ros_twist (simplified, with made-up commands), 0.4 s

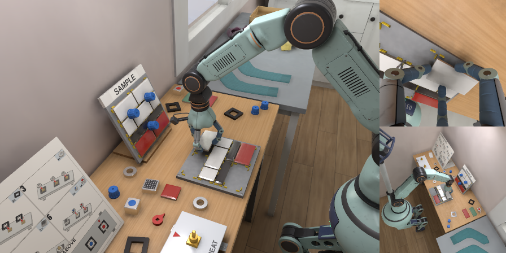R 485 -28 41, -10 -2 -99, 2 -100 1, 53, tips 0 -33 142, 31 17 143, -31 16 143. Base. Camera 213 735 732, 31 -73 -61, -92 -39 -1

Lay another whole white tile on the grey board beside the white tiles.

twist: {linear: {x: 0.001, y: 0.001, z: -0.033}, angular: {x: 0.00, y: 0.04, z: 0.02}}
gripper: {position: 0.038}
thumb: {thumb_x: 0.000, thumb_y: 0.000, thumb_z: 0.000}
index: {index_x: 0.000, index_y: 0.000, index_z: 0.000}
middle: {middle_x: 0.000, middle_y: 0.000, middle_z: 0.000}
cmd_vel: {linear: {x: 0.000, y: 0.000}, angular: {z: 0.000}}
